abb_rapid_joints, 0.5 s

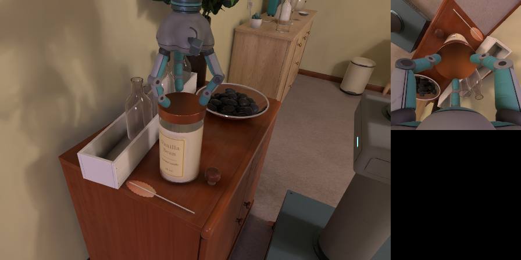R joints -37 25 12 76 0 67 27, 557 321 248, 0 0 -100, 98 18 0, 79, tips 0 -50 179, 42 24 179, -42 24 179. Camera 291 798 522, 35 -75 -56, -88 -47 6
MoveAbsJ [-37.1,25.1,12.1,75.5,0.1,67.3,26.9], vmax, fine, tool0;
g_MoveTo 78.6;
Set_thumb [0.0,-50.1,178.8];
Set_index [42.2,24.3,178.6];
Set_middle [-42.1,24.0,178.6];

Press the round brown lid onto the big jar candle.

MoveAbsJ [-37.1,25.4,12.6,75.8,0.1,66.2,26.9], vmax, fine, tool0;
g_MoveTo 81.7;
Set_thumb [0.0,-50.4,179.1];
Set_index [43.9,25.1,179.0];
Set_middle [-43.8,24.9,179.0];
